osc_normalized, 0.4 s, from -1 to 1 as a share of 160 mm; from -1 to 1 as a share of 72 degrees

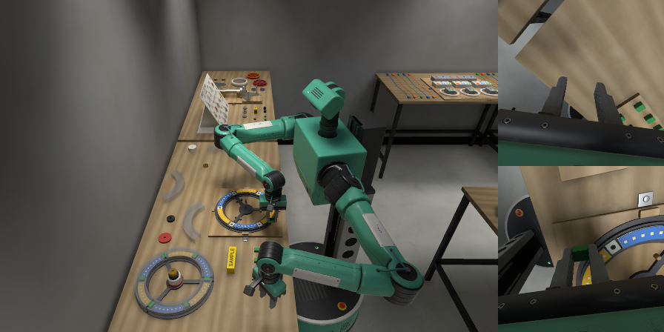R 313 139 85, 0 0 -100, 98 -18 0, 21. L 420 538 129, 1 0 -100, 46 -89 0, 39. Base. Camera 577 1145 1104, -13 -80 -58, -99 17 -1

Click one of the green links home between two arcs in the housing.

[-0.131, -0.531, -0.007, 0.000, 0.000, 0.000, 1.00, 0.000, 0.000, 0.000, 0.000, 0.000, 0.000, 0.30, 0.000, 0.000, 0.000]
